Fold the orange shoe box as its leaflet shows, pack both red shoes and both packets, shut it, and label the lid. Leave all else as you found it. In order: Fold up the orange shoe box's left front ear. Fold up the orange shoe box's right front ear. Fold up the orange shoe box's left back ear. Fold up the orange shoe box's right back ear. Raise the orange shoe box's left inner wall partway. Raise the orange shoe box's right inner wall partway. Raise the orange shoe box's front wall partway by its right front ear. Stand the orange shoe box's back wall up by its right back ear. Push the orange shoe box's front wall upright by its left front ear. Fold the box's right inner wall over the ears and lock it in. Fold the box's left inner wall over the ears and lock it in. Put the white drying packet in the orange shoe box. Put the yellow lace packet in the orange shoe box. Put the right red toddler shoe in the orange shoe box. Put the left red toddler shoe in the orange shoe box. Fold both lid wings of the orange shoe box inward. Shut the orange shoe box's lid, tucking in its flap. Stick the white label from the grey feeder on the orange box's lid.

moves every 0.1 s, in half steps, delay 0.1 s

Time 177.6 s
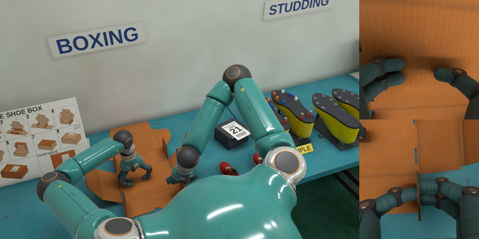C537 R491728451488592538595499531000t500492629i512506630m488506630e543630468 L444741462508600503594491533038t500528629i512473631m488473630e399675398

R490494525460500486500e551492510
R489496530457500486500
R488498531457500486500
R487500533457500486500
R488504531459500488500
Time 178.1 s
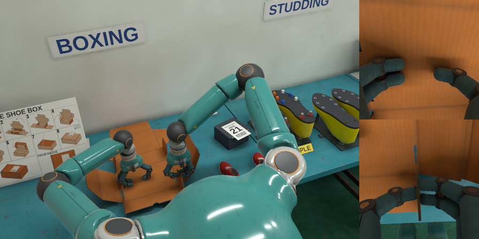C537 R489727456501600500595499531000t500492629i512506630m488506630e552633472 L444741462508600503594491533038t500528629i512473630m488473630e399675398

R488506531459500488500
R488510531459500488500
R488514531464500487500
R487520533486498489500
R485526534509496492500
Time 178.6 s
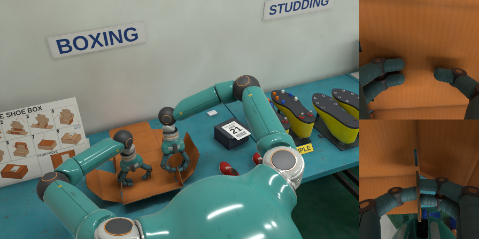C537 R487728463512595471595498532000t500491629i512506630m488506630e548645475 L444741462508600503594491533038t500528629i512473631m488473630e399675398

R487534536527496486500
R487538536537494479500
R488540531539494477500
R493542528533498481500t500511493i500489493m500489496e436500477
R496528515518502497500t500504497i500496497m500495499
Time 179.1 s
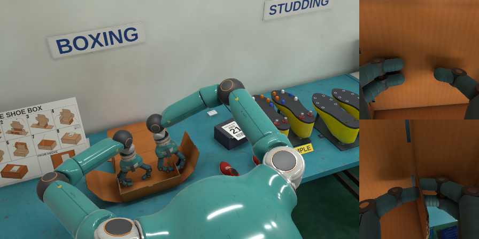C537 R484735471527596497591475534000t500491629i512507633m488508627e534644470 L444741462508600503594491533039t500528629i512472630m488473630e399675398

R498512506504502514500t500499500i500500499m500499501
R501502506493504525500t500498500i500502499m500501502
R497492513486504527500t500497499i500503499m500503501
R488484541483504518500t500496500i500505500m500504501
R478480569485502509500t500492500i500510499m500509501 Li500495504
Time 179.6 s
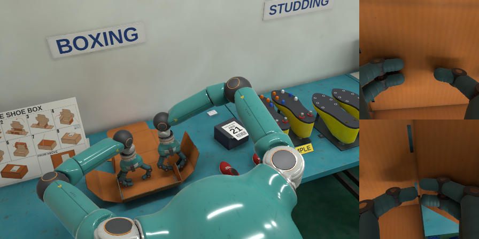C537 R483733475510599489594494532005t500488628i512510632m488510629e544645474 L444741462508600503594491533039t500528629i512472630m488473630e399675398

R474480584486502504500t500494501i500508499m500506501 Li500496504
R475482580488502503500m500505501
R484490549492500501500m500502501
hold
hold
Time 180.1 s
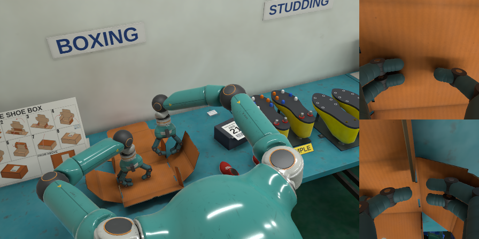C537 R478729490507598480595499532018t500482629i512517631m488517630e539651474 L444741462508600503594491533039t500528629i512472631m488473631e399675398

hold
hold
Li500497503
R492500517t500502500i500499500m500499500
R482498542500498500500t500505498i500497498m500497499 L498522496
R475496557500496500500t500502500i500498500m500499500
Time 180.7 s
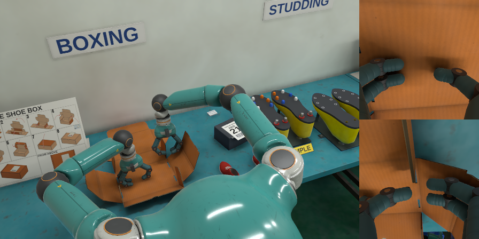C537 R477729492507598481595499532017t500483629i512517631m488517630e536653473 L444741462508600504594491533039t500528629i512472631m488473630e399675398

R474496561500496500500t500504499i500496499m500497499
R478498549t500503501i500496501m500496501
R487500526i500496501 Lm500493504
Rt500503501i500496501m500496501
Rt500503500i500495500m500495500
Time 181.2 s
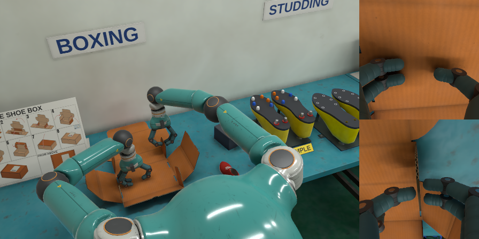C537 R472728503508598481594500534007t500488629i512512631m488512631e524659468 L444741462508600503594491533038t500528629i512473630m488473630e399675398

Rt500503500i500494500m500495500 Li500497504
Rt500504500i500494500m500495500
Rt500499500i500498500m500497500
R499502502500498500500t500504497i500496497m500496497
Rt500511492i500491493m500492494 Lm500492504
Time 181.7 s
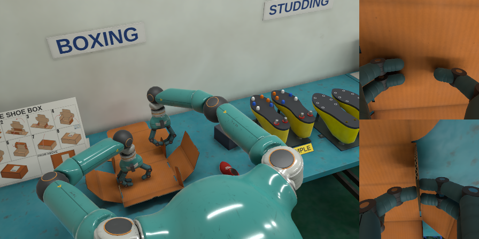C537 R472728503508598481594499534000t500490630i512507632m488507631e525659468 L444741462508600504594491533038t500528629i512472631m488473630e399675398

Rt500516488i500488491m500488491
Rm500489493
Ri500487492m500488493
Rt500515490
hold
R499500502504500501500
R501498496513502503500 Li500498503
